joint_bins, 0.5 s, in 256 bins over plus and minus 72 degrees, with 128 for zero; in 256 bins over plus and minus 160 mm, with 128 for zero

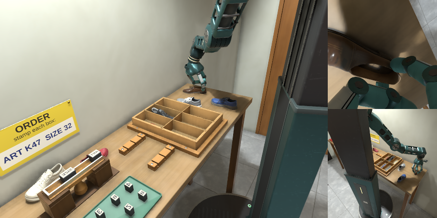R joints 70 32 46 20 -72 106, 229 -433 851, -34 0 -94, -94 0 34, 30, tips 0 30 107, 18 10 153, -17 10 153. Torso joints 813. Base. Camera 137 685 1356, 23 -84 -49, -97 -24 -6

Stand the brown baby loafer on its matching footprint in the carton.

128 124 151 127 111 134 26 128 128 128 128 128 128 128 128 128 128 128 128 128
